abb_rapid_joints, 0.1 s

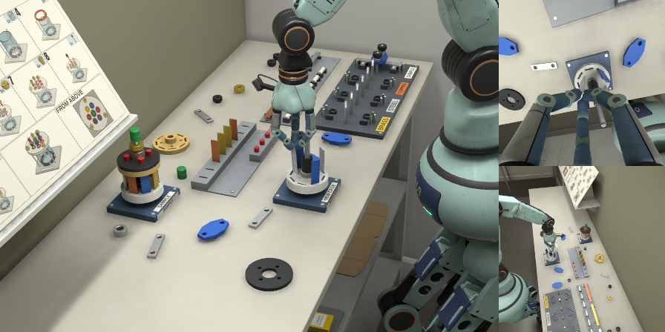R joints 0 7 124 0 41 165, 365 2 141, 0 0 -100, -96 -26 0, 0, tips 0 -9 146, 7 5 144, -5 5 145. Torso joints 279. Base. Camera 636 1422 977, -10 -84 -52, -99 15 -4
MoveAbsJ [-0.4,7.3,123.9,-0.3,41.1,165.4], vmax, fine, tool0;
g_MoveTo 0.3;
Set_thumb [0.0,-8.9,146.1];
Set_index [6.9,5.0,144.4];
Set_middle [-5.0,5.0,144.7];
Set_torso [279.5];
Set_base [0.0,0.0,0.0];

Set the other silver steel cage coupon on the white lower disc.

MoveAbsJ [-0.2,7.2,124.3,0.0,40.1,164.9], vmax, fine, tool0;
g_MoveTo 0.0;
Set_thumb [0.0,4.0,138.9];
Set_index [-3.2,-2.9,137.4];
Set_middle [6.8,-4.5,136.3];
Set_base [-0.1,-0.2,0.0];
